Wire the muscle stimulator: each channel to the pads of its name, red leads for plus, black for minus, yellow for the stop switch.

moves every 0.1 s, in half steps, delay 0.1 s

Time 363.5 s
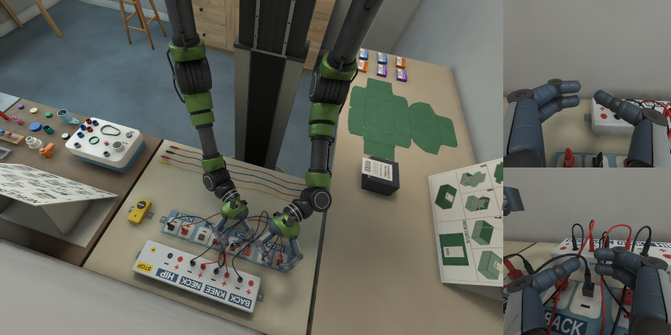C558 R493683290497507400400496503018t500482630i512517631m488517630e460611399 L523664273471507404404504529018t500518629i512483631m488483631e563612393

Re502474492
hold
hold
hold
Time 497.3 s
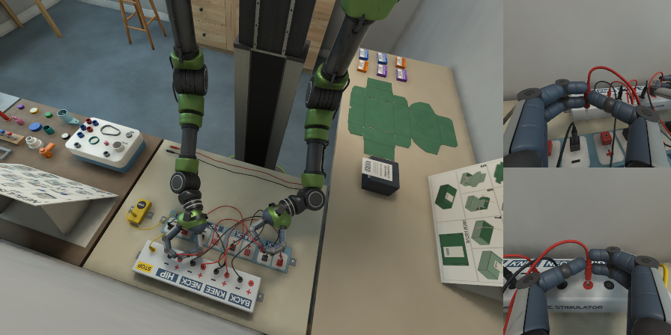C558 R454680280471511405405490528003t500491629i512510630m488511631e455626411 L514670284454498411411506546000t500508626i512492630m488491630e563625399

R497510495
R499510498
R501508502
R500510504t500508495i500495498m500492496
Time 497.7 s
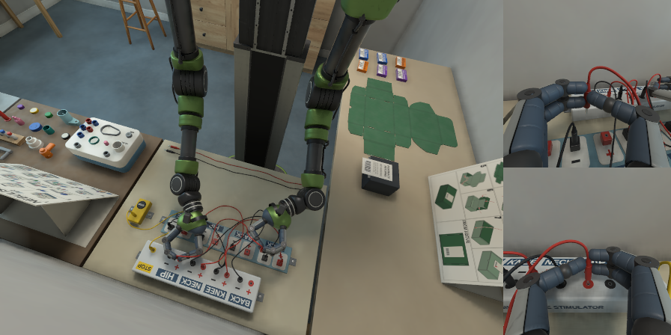C558 R453681279471511405404490528003t500491629i512510630m488511631e455626409 L514670284454498411411506546000t500508626i512492630m488491630e563625399

R501512506t500509494i500495497m500491495
R500512507t500510494i500494497m500490495
Rt500510493
hold
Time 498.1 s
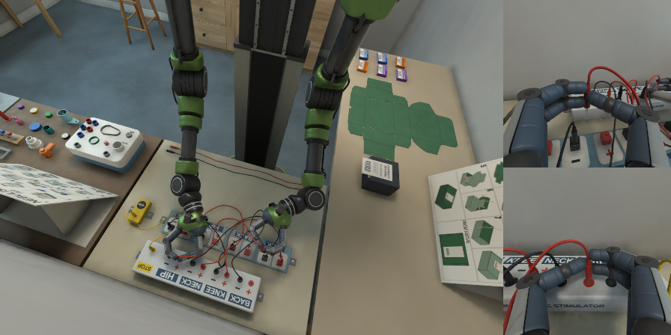C558 R454682279471511405404490528003t500491629i512510630m488511631e455626408 L514670284454498411411506546000t500508626i512492630m488491630e563625399

R499508506
hold
R499508506498500501500
R498506508
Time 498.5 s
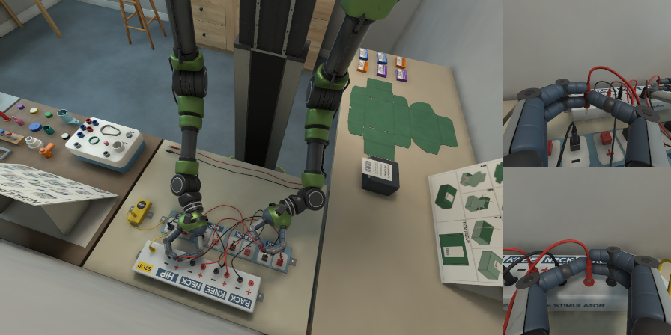C558 R454682279471512405405490528002t500491628i512510630m488511631e455626408 L515670284454498411411506546000t500508626i512492630m488491630e563625399

R498506508496500500500
R498508508
R498508508
hold
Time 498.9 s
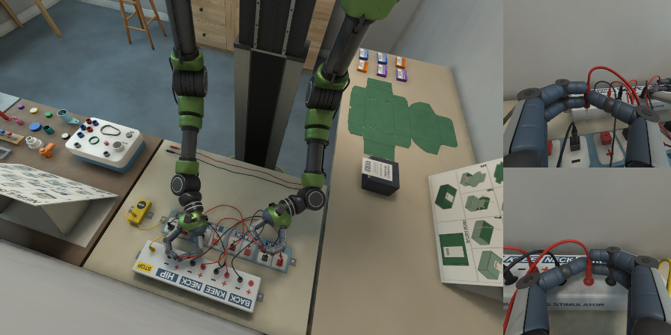C558 R454682279471510405405490528002t500491628i512510630m488511631e455626409 L514670284454498411411506546000t500508626i512492630m488491630e563625399

hold
R499510506506500499500
R499510506512500497500
R500506504516500495500
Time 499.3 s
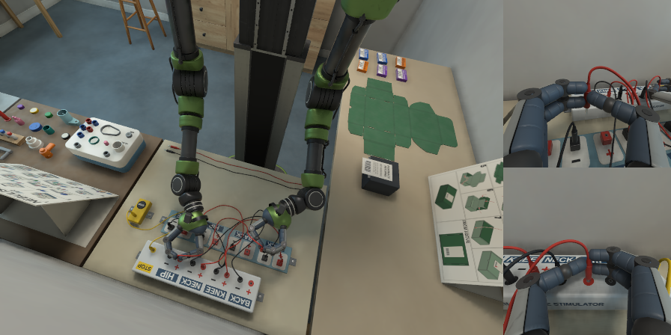C558 R454682280471510405405490528002t500491628i512510630m488511631e455626409 L515670284454498411411506546000t500508626i512492630m488491630e563625399

R499504506517500494500
hold
hold
hold
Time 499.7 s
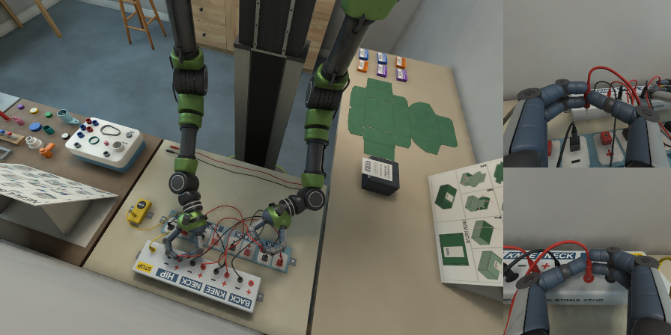C558 R454683280472521406404490527002t500491628i512510629m488512632e455626411 L514670284454498411411506546000t500508626i512492630m488491630e563625399

hold
hold
R499502503t500508495m500491494
R501500502502500499500t500501498i500499499m500496496
R498498504505494492500t500494501i500505501m500503498
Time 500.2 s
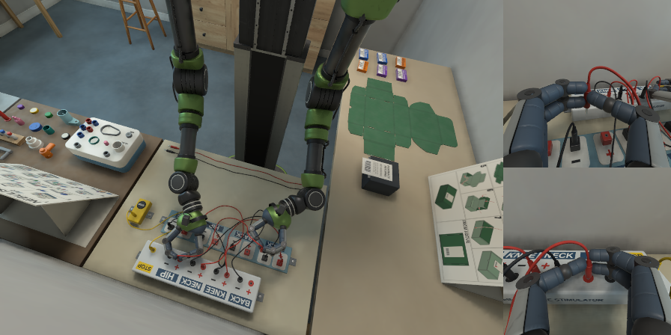C558 R454683280472521406404490527002t500491628i512510629m488512632e455626411 L514670284454498411411506546000t500508626i512492630m488491630e563625399

R496498505508490486500t500492501i500507501m500505499
R496498505508490486500t500492501i500507501m500505499
Rt500494501i500504501
R499496503501498497500t500498500m500501500
